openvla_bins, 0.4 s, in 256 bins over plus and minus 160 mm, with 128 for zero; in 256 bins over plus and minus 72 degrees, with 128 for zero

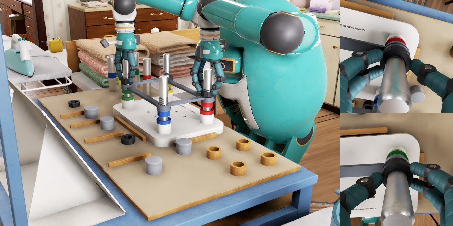R -139 -118 1374, 1 94 35, -50 -30 81, 33, tips 0 -25 145, 12 24 146, -12 25 147. L 113 -73 1252, 0 93 36, 66 27 -70, 33, tips 0 25 145, 12 -25 146, -12 -24 146. Base. Camera 516, 0 -94 -35

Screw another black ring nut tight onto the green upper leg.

128 128 128 128 135 131 36 128 126 129 128 129 128 128 129 128 128 128 128 128 135 131 36 128 129 129 128 128 128 128 128 128 128 128 128
